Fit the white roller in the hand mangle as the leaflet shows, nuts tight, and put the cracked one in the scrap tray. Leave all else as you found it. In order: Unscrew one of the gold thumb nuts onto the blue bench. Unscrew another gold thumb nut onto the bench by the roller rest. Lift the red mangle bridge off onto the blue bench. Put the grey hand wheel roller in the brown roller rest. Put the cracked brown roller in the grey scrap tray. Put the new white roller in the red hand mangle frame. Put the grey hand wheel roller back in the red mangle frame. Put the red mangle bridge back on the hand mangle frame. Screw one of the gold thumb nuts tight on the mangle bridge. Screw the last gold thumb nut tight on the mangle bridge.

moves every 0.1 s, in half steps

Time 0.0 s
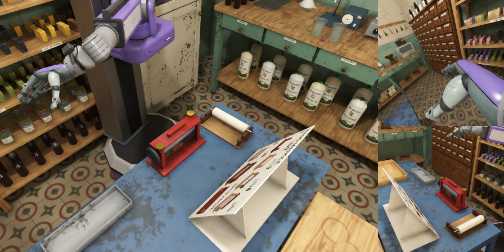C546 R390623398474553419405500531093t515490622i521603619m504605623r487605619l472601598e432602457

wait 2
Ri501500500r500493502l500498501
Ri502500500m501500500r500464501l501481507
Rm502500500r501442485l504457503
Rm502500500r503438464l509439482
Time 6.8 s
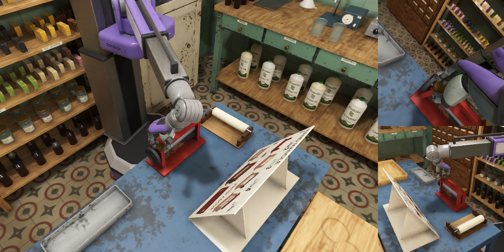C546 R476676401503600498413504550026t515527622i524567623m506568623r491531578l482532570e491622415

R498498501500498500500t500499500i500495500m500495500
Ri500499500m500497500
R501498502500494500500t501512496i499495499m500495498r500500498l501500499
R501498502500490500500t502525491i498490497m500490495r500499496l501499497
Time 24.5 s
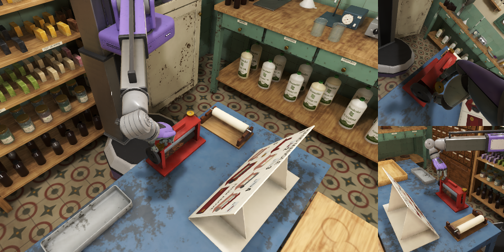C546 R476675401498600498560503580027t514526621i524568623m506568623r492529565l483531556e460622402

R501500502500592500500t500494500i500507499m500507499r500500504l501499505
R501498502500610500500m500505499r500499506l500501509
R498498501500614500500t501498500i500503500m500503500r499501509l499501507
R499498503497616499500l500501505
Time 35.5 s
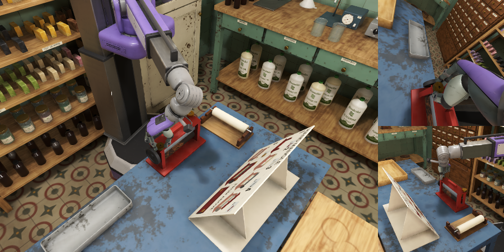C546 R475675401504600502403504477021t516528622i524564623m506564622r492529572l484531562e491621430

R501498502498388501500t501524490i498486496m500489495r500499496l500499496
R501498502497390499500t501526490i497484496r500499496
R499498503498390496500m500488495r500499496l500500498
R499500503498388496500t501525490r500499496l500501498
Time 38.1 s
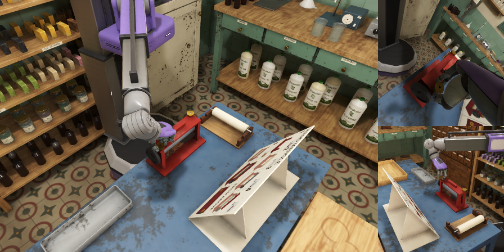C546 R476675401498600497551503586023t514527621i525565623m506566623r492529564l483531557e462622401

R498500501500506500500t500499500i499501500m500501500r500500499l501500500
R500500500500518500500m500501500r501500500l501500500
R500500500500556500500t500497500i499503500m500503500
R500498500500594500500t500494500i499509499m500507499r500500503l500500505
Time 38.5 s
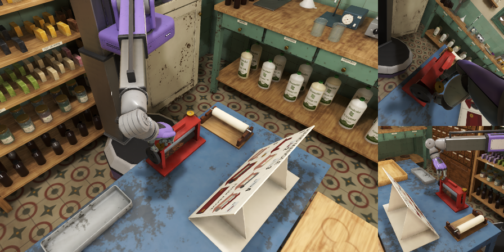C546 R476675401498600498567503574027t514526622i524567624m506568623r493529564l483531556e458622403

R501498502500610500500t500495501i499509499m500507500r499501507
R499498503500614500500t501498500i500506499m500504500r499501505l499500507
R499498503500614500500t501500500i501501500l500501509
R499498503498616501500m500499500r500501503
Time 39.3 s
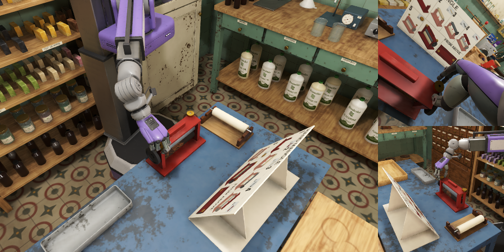C546 R475675401498600505567505426037t515521622i524574623m506573623r492531575l482532568e452621441

R502496504498610501500r500500502
R501498502498610501500r500500502l501500502
R503498501497612504500l501500501
R502498499498612505500l501500501
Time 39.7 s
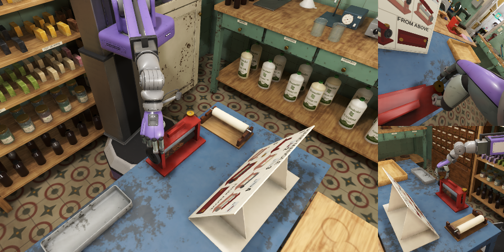C546 R475675401502600505491505401037t515521622i524574623m506573623r491531578l482532570e467621450

R500498500499614503500l500500501
R500498500499614503500
R500496500500614504500
R500496500502614504500
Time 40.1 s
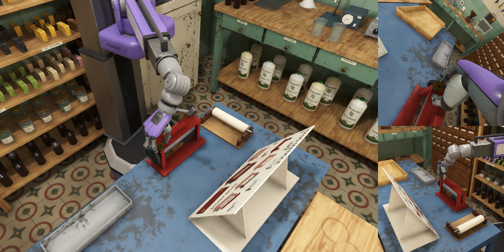C546 R475675401504600502420505440037t515521622i524574623m506573623r491531578l482532570e484621442

R500498500502614504500
R500500500502616504500
R500498500504616503500
R501498502503610501500
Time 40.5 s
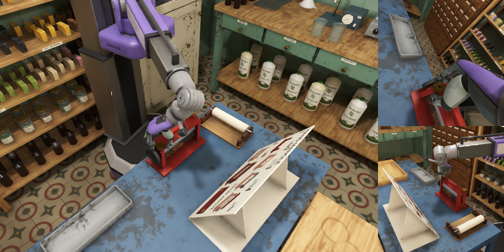C546 R476675401504600499402504520037t515521622i524574623m506573623r491531578l482532570e492621423

R501498502503572501500
R498498501503530501500
R498498501
hold
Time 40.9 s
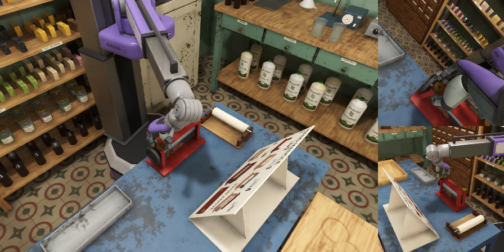C546 R476675401503600498414504551037t515521622i524574623m506573623r491531578l482532570e491622414

R501498502t500501500i500499500m500499500
Rt500504500i500495500m500496500
R501498502500498500500m500496500
Rt500504500i500495500m500496500
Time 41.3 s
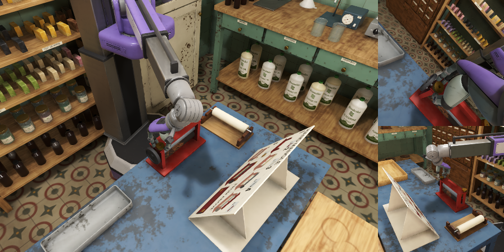C546 R476675401503600499414503550030t515525622i524569623m506570623r491531578l482532570e491622414

Rt500504500i500495500m500496500
R498496501i500495500m500496500
R498496501500498500500t500504500i500494500m500496500
R500498500500496500500t500499500i499500500m500496500
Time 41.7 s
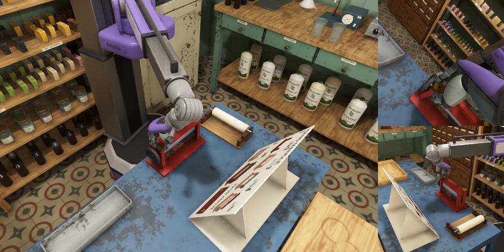C546 R476675401503600499413503549024t515527622i524566623m506566623r491531578l482532570e491621414

R501498502500492500500t501506498i499496499m500498499r500500499l501500500
R501498502500480500500t501513496i499492498m500495498r500499496l501500497
R500500500500466500500t501515496i499491498m500494498l502499496
R498500501500436500500t501513496m500494498r500499496
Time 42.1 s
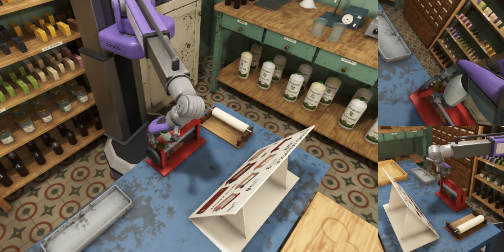C546 R476675401503600500405503531022t515528622i524566623m506566623r492531575l482531567e492621418

R498498501499406498500t501513496i499491498r500499496l502500496
R501498502499392498500t501514496m500493497r500499496l501499496
R500498500497388499500t501516495i498490498m500492497r500499496
R500498500497388499500t501518494i498489498m500491497r500499496l501499496
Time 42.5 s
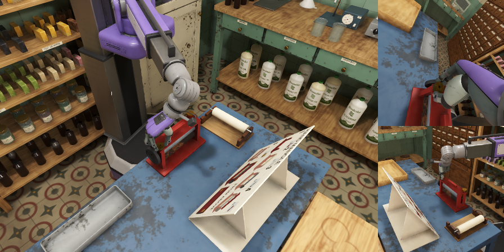C546 R476675401503600503416504446022t515528622i524565623m506565623r492529571l483530562e486621440

R501498502497388499500t502519494r500499496l501500496
R501500502499388498500r500499496
R501500502499388498500i498489497m499491496r500499496l500500498
R501500502498388496500r500500496l500500498
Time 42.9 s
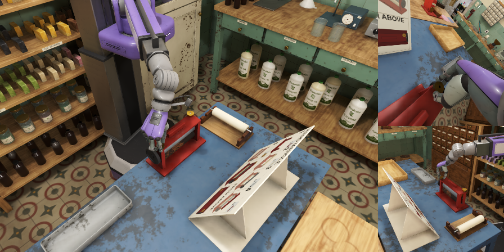C546 R476675401500600505474505404021t515529622i524565623m506566623r492528567l483530558e474620449

R501500502498390496500
R499498503498392496500
R499498503498392496500i498488497r500500497l500501500
R500500500498392496500
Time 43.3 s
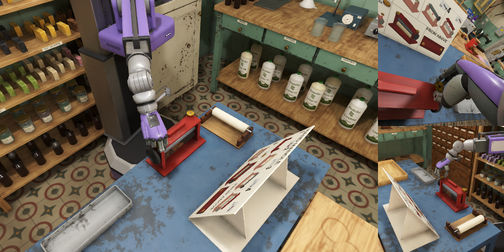C546 R476675401497600504551505414021t515529622i524566623m505566622r492528565l483531557e458620447

R500500500501390497500
R500498500501388497500
R500498500503390496500
R501498502503388496500
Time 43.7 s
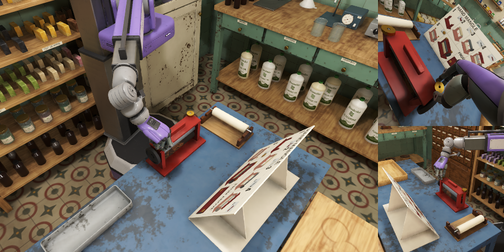C546 R476675401495600501597505478021t515529622i524565623m505566622r492528564l483531557e449621431

R500498500503390496500
R500498500504388498500
R500496500502388499500
R501494502502388499500
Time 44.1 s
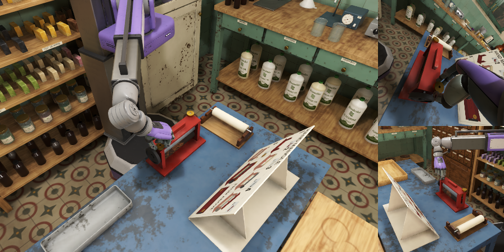C546 R476674401497600497582504557021t515529622i524565623m505566622r492528564l483531557e453621410

R501492502504392500500
R500492500504426500500
R500494500503470501500
hold
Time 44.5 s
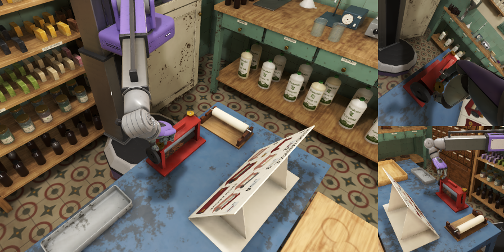C546 R476674401499600497550503586022t515529622i524565623m505565622r492528564l483531557e462621401

hold
R501478502502506499500
R500462500500516500500
R500460491500536500500
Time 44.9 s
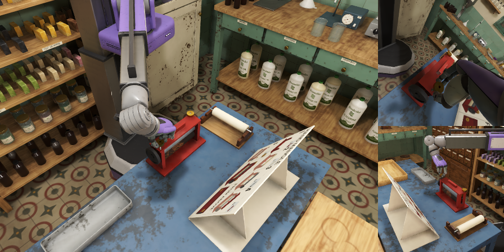C546 R476669400498600497558503582022t515529622i524565623m505565622r492528564l483531557e461617401

R502472481500558500500
R504498467500578500500
R505524458500592500500
R506536451500598500500
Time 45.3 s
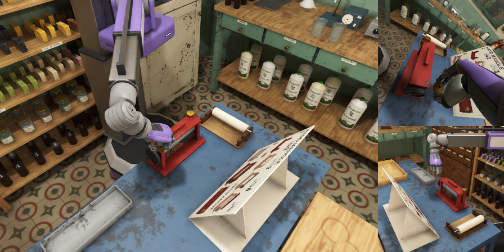C546 R477670393496600500593503536022t515529622i524565623m505565622r492528564l483531557e453617404

R506536451498598501500
R506538451498598501500
R507538453497598499500
R507538453497600499500
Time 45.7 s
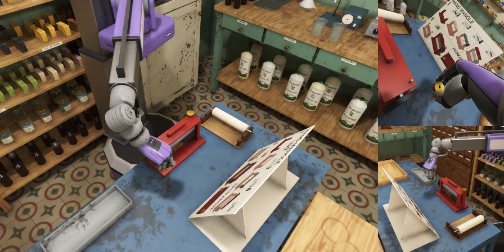C546 R478679382497600504594504465022t515529622i524565623m505565622r492528564l483531557e450624410

R505536454496598502500
R505538454496598502500
R507538453496598502500
R507536453496596502500
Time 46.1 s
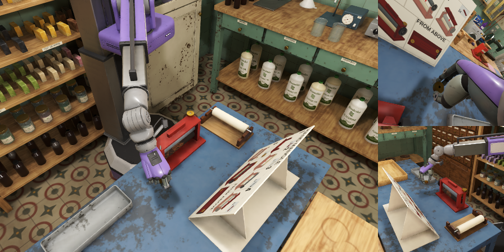C546 R479687372499600505547505412021t515529622i524565623m505565622r492528564l483531557e458630416

R509540454496596502500
R508550461496586502500
R505558473497572504500
R502564486497544504500
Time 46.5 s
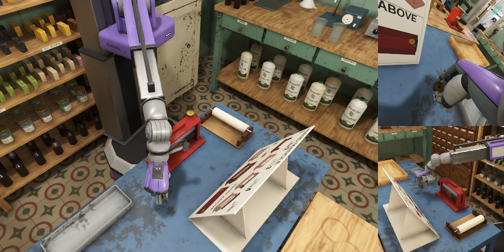C546 R480698364501600505491505401021t515529622i524565623m505565622r492528564l483531557e472639414

R503560496497520504500
R499546503
R499532503
R501516502
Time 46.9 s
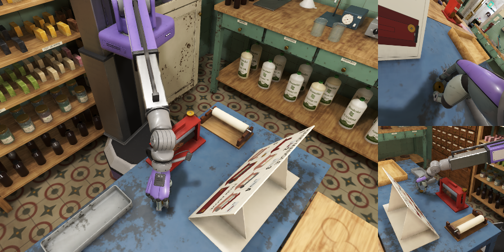C546 R480707364500600504487504401021t515529622i524565623m505565622r492528564l483531557e474649414

hold
Rt501518493m501492497
hold
hold
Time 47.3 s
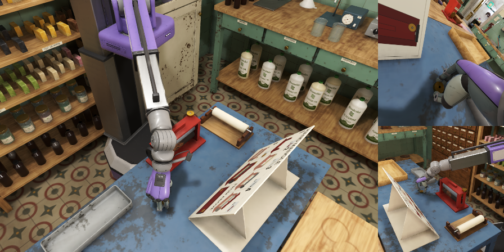C546 R481708364500600504487504401022t514529621i524565623m507566622r492528564l483531557e475649414

Rt501510497i499494499m500496499r500500499
Rt501500500i500501500m499500500r500500501
Rm499500500r499500500
Rt501499500i500501500m499500500r500500499
Ri500501500m500501500r500500499
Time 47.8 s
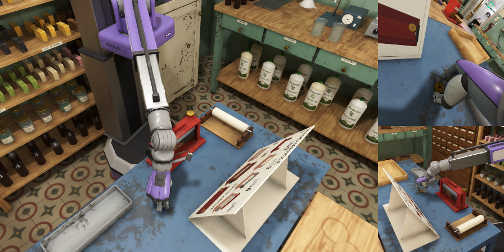C546 R481708364500600504487504401026t514527622i524568623m506568623r492528565l483531557e475649414

Rt500499500
Rt500495500i500505500m500505500r500500501
R500496500t501492500i500508500m500508500r500501505l499501504
R500480500t501494500i500507500r500501506l500500506
R499458498m501503500l500500510
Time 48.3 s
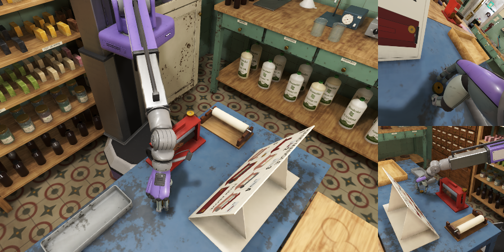C546 R481705364500600504487504401040t515520622i524575623m506575623r492529570l482531561e475648414

R499430498r499502508l500501507
R498410501r499501503
R498410501r499501503l500501502
R498428501r500501503l500501502
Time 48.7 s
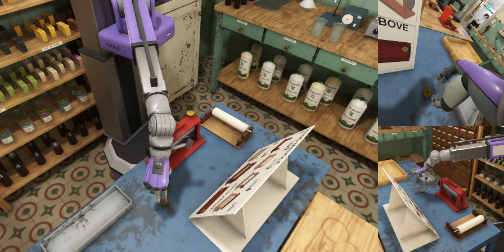C546 R480688364500600504487504401040t515520622i524575623m507575623r491531575l482532567e474634414

R501466502
R501502502l500500502
R500514500l500500503
R500508500
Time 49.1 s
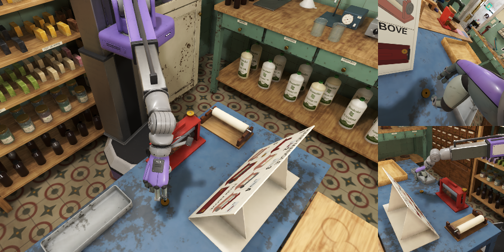C546 R480687364500600504487504401040t515520622i524575623m507575623r492531578l482533570e474632414

Rl500500501
Rl500500501
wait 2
B501502500
B505510500
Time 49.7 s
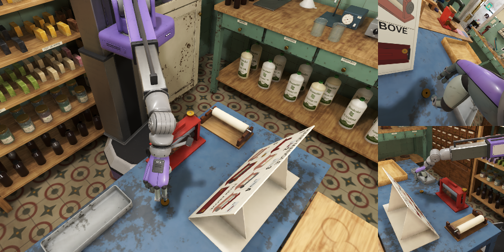C546 R481687364500600504487504401040t515520622i524575623m507575623r492532578l482532571e475632414

B510520500
R504496505500500500500 B515530500
B519538499
B523546499
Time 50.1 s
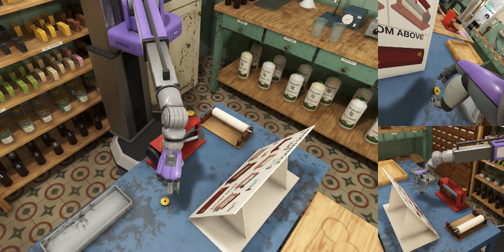C546 R492687371501600504487504401040t515520622i524575623m507575623r492532578l482532571e486632421

B526553500
B529557500
B529557499
B529557499
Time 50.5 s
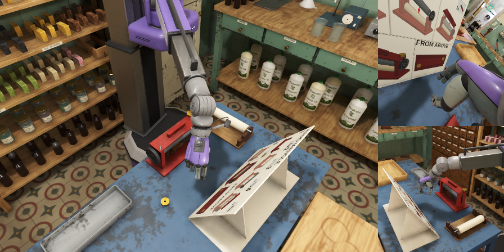C546 R518687386500600504486504401040t515520622i524575623m507575623r492532578l482532571e515632438

B528556500
B526552500
B523546499
B519538499
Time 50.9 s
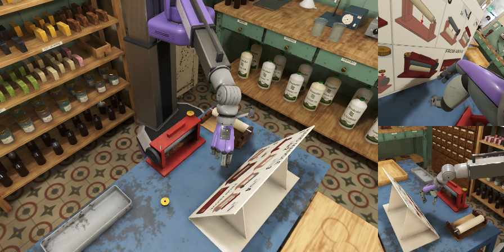C546 R536687398500600504486504401040t515520622i524575623m507575623r492532578l482532571e530632448

B515529500
B509519500
hold
hold
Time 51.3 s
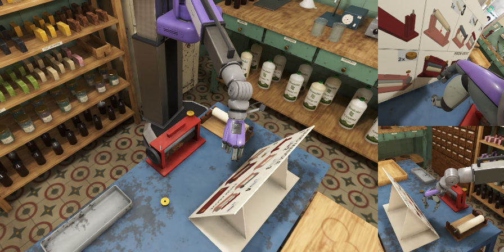C546 R545687403500600504486504401040t515520622i524575623m507575623r492532578l482532571e538632453

hold
R500500500
hold
hold
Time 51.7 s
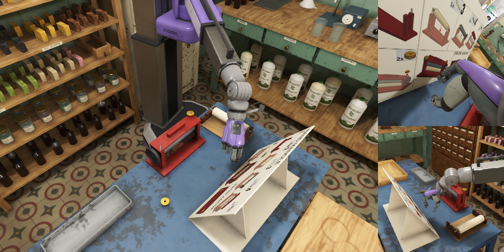C546 R544687403500600504486504401040t515520622i524575623m507575623r492532578l482532571e538632453

hold
R494482507500512500500
R485466516500530500500
R468460535500552500500
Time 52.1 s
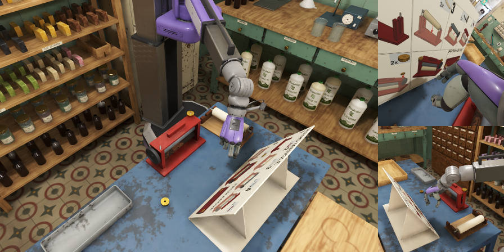C546 R542683405501600504471504404040t515520622i524575623m507575623r492532578l482532571e539629454

R449460552500572500500
R437458564500586500500
R431456570501594502500
R427454571502596504500
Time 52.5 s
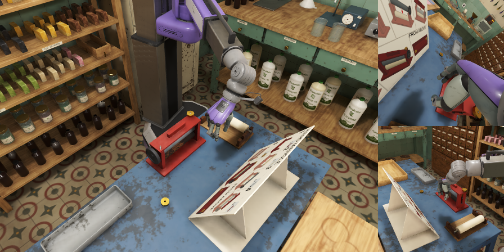C546 R528674418504600502420505440040t515520622i524575623m507575623r492532578l482532571e540622461

R427454571502596504500
R427454571501598502500
R429454571503596501500
R432456571503594501500
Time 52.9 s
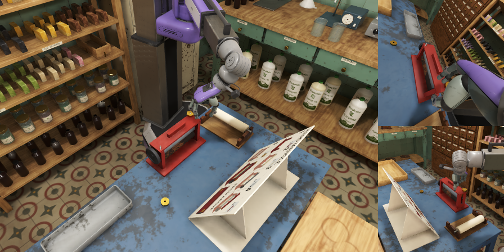C546 R513665433505600498400505506040t515520622i524575623m507575623r492532578l482532571e535614461

R435460568504592503500
R447476556505580502500
R460494538504564500500
R477512522503544501500
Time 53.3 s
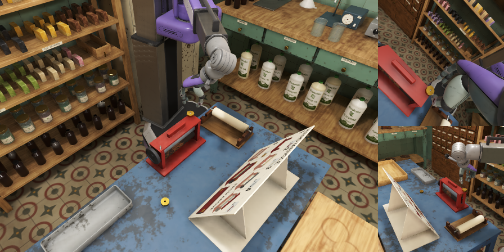C546 R503661443503600497418504557040t515520622i524575623m507575623r492532578l482532571e524609458

R490520511503524501500
R497516504502510499500
R498506501500504500500
R500502500500502500500
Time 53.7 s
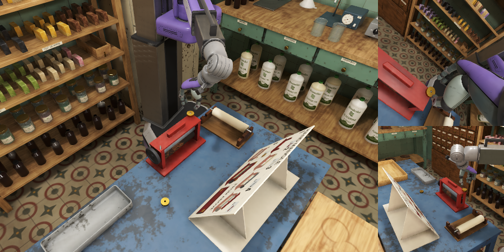C546 R502664444503600497422504563040t515520622i524575623m507575623r492532578l482532571e522612456

R501500502
hold
hold
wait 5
R503514501500506500500
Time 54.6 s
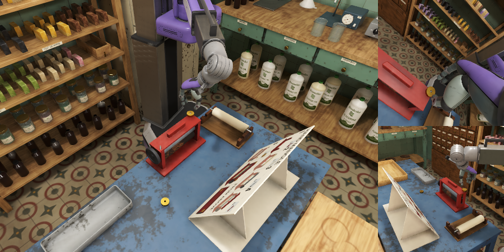C546 R502665444503600498423504563040t515520622i524575623m507575623r492532578l482532571e522612456

R504530500500510500500
R502540499500512500500
R502538499500510500500
R503532501500506500500
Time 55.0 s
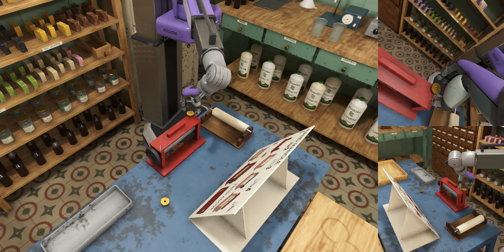C546 R503673444503600498428503569040t515520622i524575623m507575623r492532578l482532571e521619453

R501522502
R500512500500502500500
R500504500
hold
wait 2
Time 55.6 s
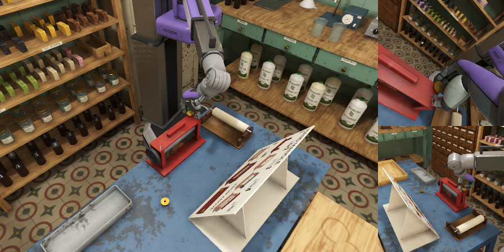C546 R503676444503600498429503570040t515520622i524575623m507575623r492532578l482532571e521622453

Rt500503500i500495500m500497500
R498500501t500505500i500493500m500495500
Ri500493500
R498498501498498501500t500504500i500493500m500495500
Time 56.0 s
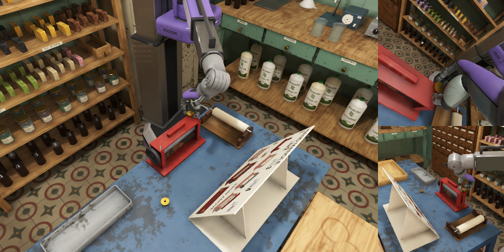C546 R503676444503600498428503570030t515524622i524569623m507570623r492532578l482532571e521622453

Rt500503500i500493499m500496500
R501498502500498500500t500503500i500493499m500496500
Rt500504500i500498500m500495500
R501498502500498500500t499500500i499499500m499500500
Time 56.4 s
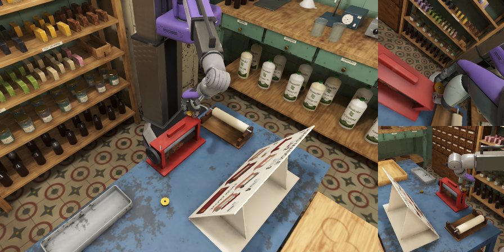C546 R503675444502600497427504569025t515526622i524566623m507567623r492532578l482532571e521622454

R501498502500494500500t501511497i498493499m499495498r500499498l501500499
R501500502500490500500t502520493i498488497m499491496r500499496l502499496
R501500502500480500500t502521493i498488497m500490496
R501498502500464500500t501522492i498487496m500490496r500499496l502499496
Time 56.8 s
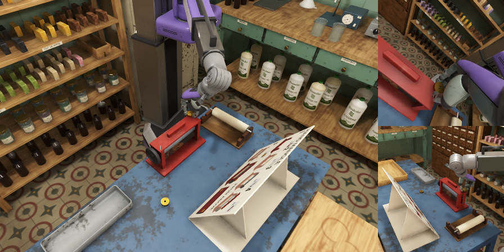C546 R503676444503600498420503560022t517528621i524564623m506565622r492531575l483531567e522622455

R501498502500432500500t501524491i498485496m500489496r500499496l502499496
R501498502500404500500t501527489i497484495m500487495r500499496l501499496
R501498502498390501500r500499496l501499496
R501498502498388501500r500499496l501499496
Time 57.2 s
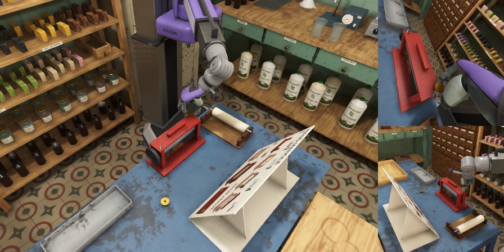C546 R503676443504600500400504495021t517528621i523564623m506565622r492529571l484530562e525622470

R499498503498388501500r500499496
R499498503500388500500t500526489r500499496l500500498
R500498504500388500500i498485496r500499496
R500498504497388499500
